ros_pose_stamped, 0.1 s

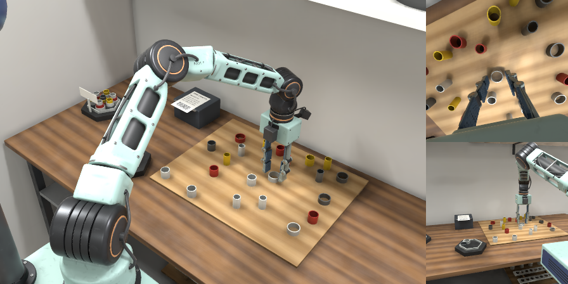R 635 -4 44, -1 0 -100, -9 -100 0, 46. Base. Camera -261 -518 907, 61 51 -60, 65 -76 1
pose: {position: {x: 0.6347, y: -0.0036, z: 0.0444}, orientation: {x: -0.999, y: 0.047, z: 0.004, w: 0.000}}
gripper: {position: 0.0462}
base: {forward: 0.0000, left: 0.0000, turn_left: 0.000}

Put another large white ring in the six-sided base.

pose: {position: {x: 0.6349, y: -0.0034, z: 0.0392}, orientation: {x: -0.999, y: 0.048, z: 0.001, w: -0.001}}
base: {forward: 0.0000, left: -0.0001, turn_left: 0.000}
